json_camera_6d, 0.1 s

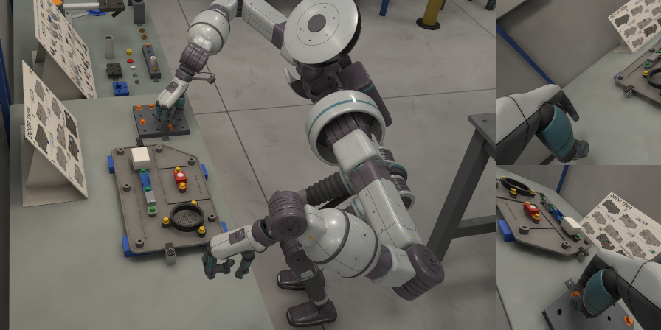R -278 -149 2181, -10 76 64, -72 38 -58, 1, tips 22 43 153, 24 75 155, 8 55 91. L -54 263 1485, -11 76 64, 99 1 16, 29, tips 22 -24 153, 22 -93 155, 9 -54 92. Base. Camera 1348, 10 -76 -64
{"right": {"position": [-0.278, -0.149, 2.181], "rotation": [0.682, 0.520, -0.514, -0.724, 0.381, -0.576], "gripper": 0.001, "thumb": [0.022, 0.043, 0.153], "index": [0.024, 0.075, 0.155], "middle": [0.008, 0.055, 0.091]}, "left": {"position": [-0.054, 0.263, 1.485], "rotation": [-0.117, -0.654, 0.747, 0.987, 0.007, 0.161], "gripper": 0.029, "thumb": [0.022, -0.024, 0.153], "index": [0.022, -0.093, 0.155], "middle": [0.009, -0.054, 0.092]}, "base": [0.000, 0.000, 0.000]}

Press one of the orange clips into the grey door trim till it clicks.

{"right": {"position": [-0.277, -0.158, 2.174], "rotation": [0.682, 0.521, -0.513, -0.725, 0.387, -0.570], "gripper": 0.000, "thumb": [0.022, 0.049, 0.151], "index": [0.025, 0.068, 0.153], "middle": [0.008, 0.055, 0.087]}, "left": {"position": [-0.055, 0.263, 1.485], "rotation": [-0.117, -0.655, 0.747, 0.987, 0.007, 0.161], "gripper": 0.029, "thumb": [0.021, -0.024, 0.153], "index": [0.022, -0.092, 0.154], "middle": [0.009, -0.054, 0.093]}, "base": [0.000, 0.000, 0.000]}
